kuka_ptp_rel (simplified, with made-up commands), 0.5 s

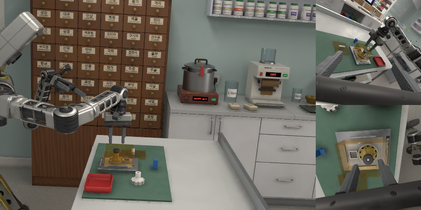R joints 83 47 -72 84 -96 102 136, 505 -280 967, 0 0 -100, -98 19 0, 42. L joints 31 16 -12 139 -120 81 24, 388 27 1113, 48 -84 -24, -75 -54 38, 110. Torso joints 384. Camera 3 -1825 1540, 39 89 -24, 92 -39 7

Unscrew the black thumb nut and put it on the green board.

R: PTP_REL {A1 -3.95, A2 0.25, A3 -1.20, A4 0.30, A5 -2.11, A6 -4.39, A7 -0.19}
